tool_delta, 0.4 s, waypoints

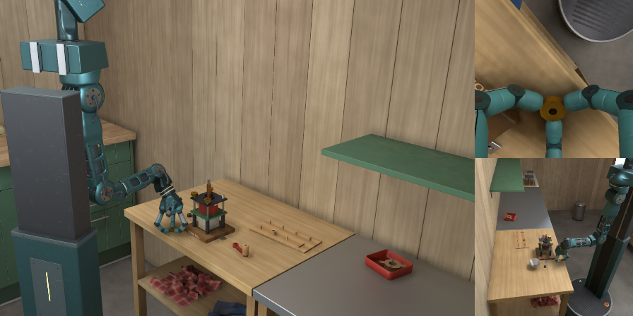R -239 914 1742, 0 100 1, -88 0 47, 26, tips 0 -22 136, 18 11 137, -17 10 137. Base. Camera 1766, 1 33 95, 100 -2 0

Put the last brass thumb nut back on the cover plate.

R500500500500501500482t500505496i491496495m509495494 B500500500
